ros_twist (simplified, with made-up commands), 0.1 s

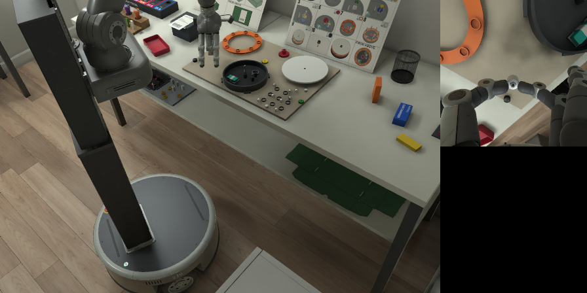R 492 223 914, -1 -3 -100, -54 -84 3, 15, tips 0 -21 158, 30 106 171, 0 17 161, -30 106 171. Base. Camera -29 -1152 1847, 24 65 -72, 90 -43 -9

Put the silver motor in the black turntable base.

twist: {linear: {x: 0.117, y: -0.181, z: 0.115}, angular: {x: -0.03, y: 0.06, z: 0.94}}
gripper: {position: 0.000}
thumb: {thumb_x: 0.000, thumb_y: 0.000, thumb_z: 0.000}
index: {index_x: 0.000, index_y: -0.043, index_z: 0.019}
middle: {middle_x: 0.000, middle_y: 0.000, middle_z: 0.000}
ring: {ring_x: 0.000, ring_y: -0.020, ring_z: 0.013}
cmd_vel: {linear: {x: 0.000, y: 0.000}, angular: {z: 0.00}}
